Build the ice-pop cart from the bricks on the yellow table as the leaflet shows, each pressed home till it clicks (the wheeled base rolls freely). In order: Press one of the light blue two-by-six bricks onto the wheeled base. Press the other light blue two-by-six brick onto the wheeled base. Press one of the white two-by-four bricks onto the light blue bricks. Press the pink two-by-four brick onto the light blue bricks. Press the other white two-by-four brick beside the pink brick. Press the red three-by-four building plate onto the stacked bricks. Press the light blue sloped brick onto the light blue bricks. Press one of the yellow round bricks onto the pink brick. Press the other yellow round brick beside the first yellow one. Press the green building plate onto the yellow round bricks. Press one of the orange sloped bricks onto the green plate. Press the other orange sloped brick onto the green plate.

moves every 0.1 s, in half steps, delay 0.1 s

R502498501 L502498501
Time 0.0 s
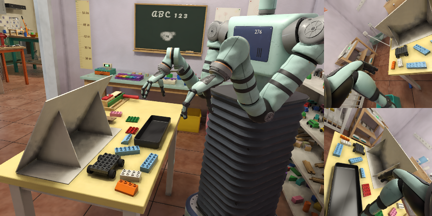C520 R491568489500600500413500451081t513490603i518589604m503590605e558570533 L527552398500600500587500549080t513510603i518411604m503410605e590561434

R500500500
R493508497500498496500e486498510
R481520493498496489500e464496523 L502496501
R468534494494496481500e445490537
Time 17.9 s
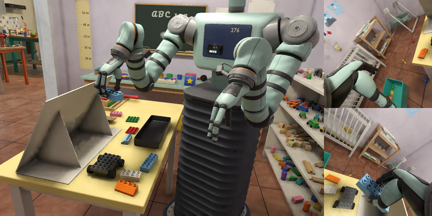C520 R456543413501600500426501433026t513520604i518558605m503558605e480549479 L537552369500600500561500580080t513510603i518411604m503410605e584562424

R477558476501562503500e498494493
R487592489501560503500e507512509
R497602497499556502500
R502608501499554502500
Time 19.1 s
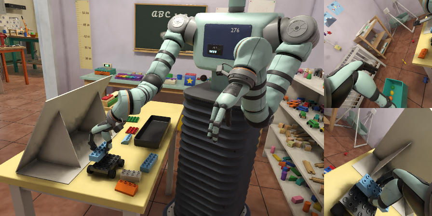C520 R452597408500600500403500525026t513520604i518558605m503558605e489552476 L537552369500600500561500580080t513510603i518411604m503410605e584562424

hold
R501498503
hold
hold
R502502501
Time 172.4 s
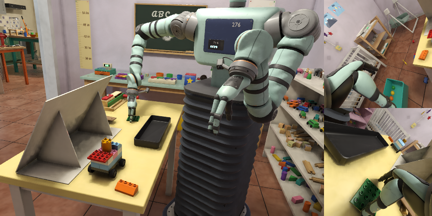C520 R462609519501600509491509401054t513493604i513584606m505537561e470500574 L536548370500600500561500580080t513510603i518411604m503410605e586557423

R503496499498500499500
R504494501494500500500
R503492503490500503500
R502492501489500502500
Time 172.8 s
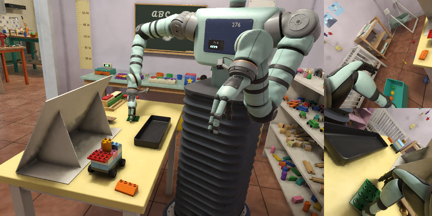C520 R463608519501600506491506401053t513495605i513583606m505537562e471500576 L536548369500600500561500580080t513510603i518411604m503410605e586557423

R502494501491500501500
hold
hold
R503496508497494501500t500503500i500499500
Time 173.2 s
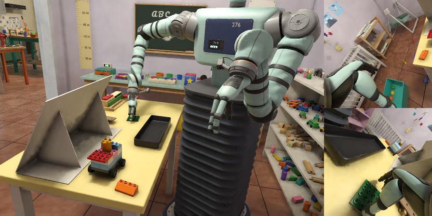C520 R463608519500600501491501400053t513495605i513583606m505537562e472501577 L537548370500600500561500580080t513510603i518411604m503410605e586557423

R505496515497490501500
R505500515t500507501i500495501m500500498
R503502510500498500500t500499500i500499500m500499500
R502506505t500503501i500497501m500500499
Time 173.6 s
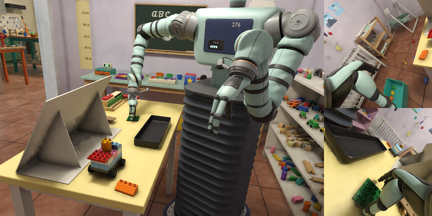C520 R463608521500600500496500400047t513499605i513581606m505537562e472500576 L536548370500600500561500580080t513510603i518411604m503410605e586557423

R504508501t500499499i500501499m500500501
R502506501t500501500i501500500
R502504501t500505500i500496500m500500499
R502502501t500499499i500501499m500500501
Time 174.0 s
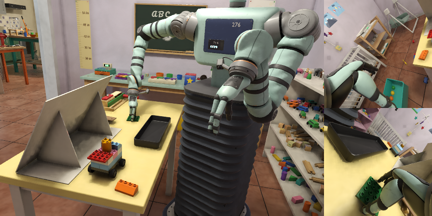C520 R463610522500600499496499400047t513499605i513580606m505537562e472502576 L536548370500600500561500580080t513510603i518411604m503410605e586557423

R502502501t500502500i500499500m501500500
Rt500506501i500495501m500500499
Rt500507501i500493501m500500497
Rt500505501i500495501
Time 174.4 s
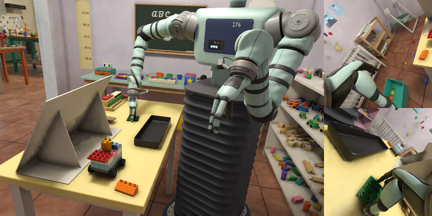C520 R463610522500600500496500400045t513500605i513579606m505537561e472502576 L537548370500600500561500580080t513510603i518411604m503410605e586557423

Ri500496500m500500497
Ri500496500m500500497
R502502501498500499500
R502502501494500500500m500500497
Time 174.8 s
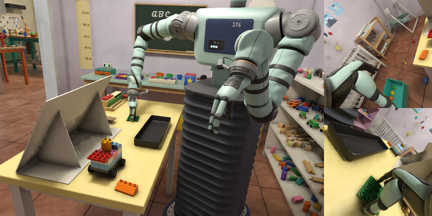C520 R463610522500600499496499400043t513501605i512576606m505537557e472502576 L537548370500600500561500580080t513510603i518411604m503410605e586557423

Rt500501500i500502500
Rt500500499i500505499m500500501
R501504503497500501500m500500503
Rt500498499i500503499m500500505
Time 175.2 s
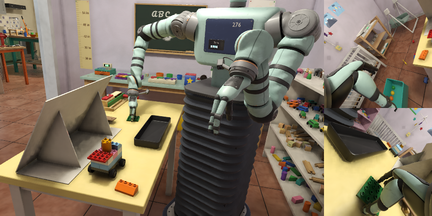C520 R463610521500600498496498400045t513500604i512579605m505537557e472502576 L537548370500600500561500580080t513510603i518411604m503410605e586557423

Rt500498500m500500505
Rt500506500i500495500m500500504
R504500501i500494500
Ri500494500
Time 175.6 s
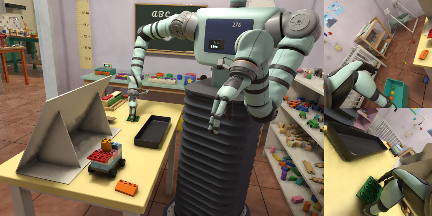C520 R463610522500600498496498400043t512501604i512576605m505536562e472502576 L537548369500600500561500580080t513510603i518411604m503410605e586557423

Rt500507500i500494500
Rt500504501i500497501
Rt501509501i501494501m500500499
Rt501513501i501490500m500500497
Rt501515501i501489500
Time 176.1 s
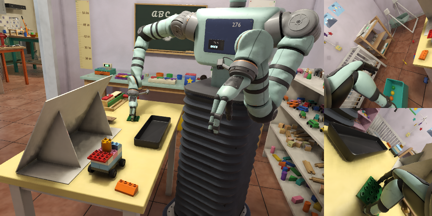C520 R463610522500600497496497400041t512501604i513573606m505537561e473502577 L537548370500600500561500580080t513510603i518411604m503410605e586557423

R500500500m500500497
Rm500500497
Rt501514500
R503500499m500500497
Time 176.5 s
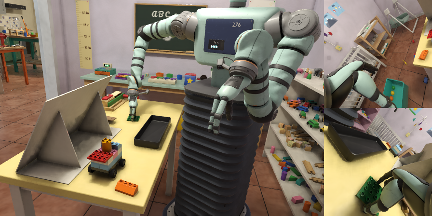C520 R463610522500600497496497400041t513501605i513573606m505537558e473502577 L537548370500600500561500580080t513510603i518411604m503410605e586557423

R503496499
R503492499
R501490498t500512500i500491500m500500498
R503486499t500507500i500495500m500501498
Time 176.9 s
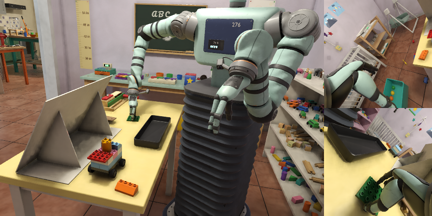C520 R463609522500600497496497400033t513508605i513569606m505537556e473501577 L537548370500600500561500580080t513510603i518411604m503410605e586557423

R502482501t500505500i500496500m500501499
R502480501t500507499i500493499m500500501
R503480499t501508499i501492499m500500501
R503484499t500499500i500498500m500499508
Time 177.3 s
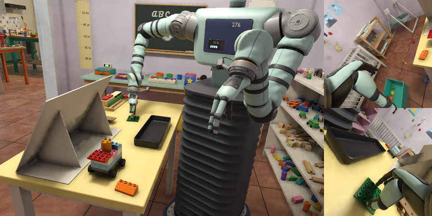C520 R463605521500600497496497400021t513516604i513561605m505537555e473498577 L536548370500600500561500580080t513510603i518411604m503410605e586557423

Rt500502500i500496500
Rt499503500i499497500
Rt500504500i500495500
Rt500504500i500495500
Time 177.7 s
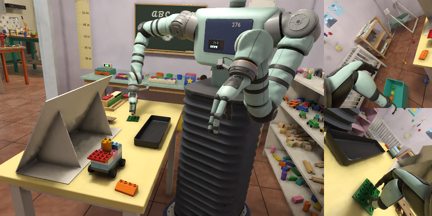C520 R463605521500600497496497400016t513518604i513558605m505536562e473497577 L536548370500600500561500580080t513510603i518411604m503410605e586557423

Rt500504500i500496500
Ri500495500
Rt500504500i500495500
Rt500504500i500495500
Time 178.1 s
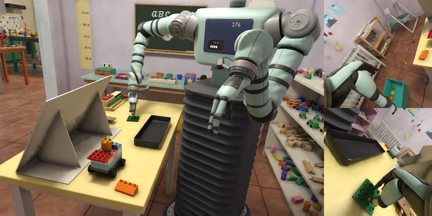C520 R463605521500600497496497400010t513522604i513552605m505536562e473497577 L537548370500600500561500580080t513510603i518411604m503410605e586557423

Ri500495500
Rt500504500i501495500
Rt500504500i501495500
Rt500504500i501494500
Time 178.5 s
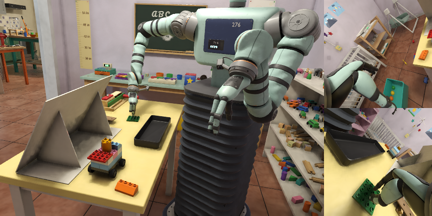C520 R463605521500600497496497400003t513526604i514547606m505536562e473497577 L536548370500600500561500580080t513510603i518411604m503410605e586557423

Rt500504500
Rt500504500
Rt500499500i499505500
Rt499492500i498514500
